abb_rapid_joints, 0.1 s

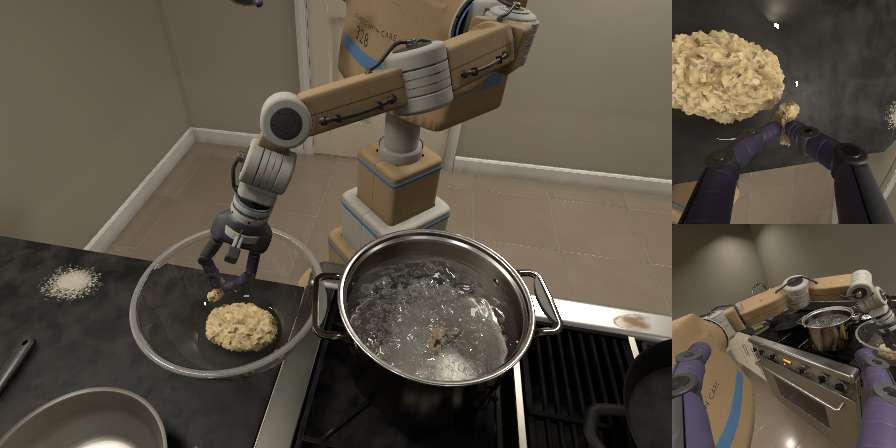R joints 66 54 -32 130 -37 29 -151, 288 -70 425, -6 100 -7, 95 4 -32, 126, tips 0 -74 146, 0 74 147. L joints 99 21 -115 45 -53 14 -93, 640 302 98, 43 -10 -90, 72 -56 41, 2, tips 0 9 147, 0 -9 148. Torso joints 548. Camera 734 814 680, -39 -62 -68, -84 54 -1
T_ROB_R: MoveAbsJ [66.3,54.0,-32.2,130.2,-36.7,29.0,-150.9], vmax, fine, tool0;
T_ROB_R: g_MoveTo 126.1;
T_ROB_R: Set_thumb [0.0,-74.4,146.1];
T_ROB_R: Set_index [0.0,73.6,146.7];
T_ROB_L: MoveAbsJ [98.6,20.9,-115.2,44.7,-52.6,13.8,-93.2], vmax, fine, tool0;
T_ROB_L: g_MoveTo 1.6;
T_ROB_L: Set_thumb [0.0,8.8,147.1];
T_ROB_L: Set_index [0.0,-9.3,148.0];
Set_torso [548.2];

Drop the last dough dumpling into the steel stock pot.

T_ROB_R: MoveAbsJ [66.3,54.0,-32.3,130.1,-36.7,29.0,-150.9], vmax, fine, tool0;
T_ROB_L: MoveAbsJ [100.1,21.2,-115.2,45.4,-53.8,14.1,-93.5], vmax, fine, tool0;
T_ROB_L: g_MoveTo 0.0;
T_ROB_L: Set_thumb [0.0,5.0,145.4];
T_ROB_L: Set_index [0.0,-4.2,145.9];
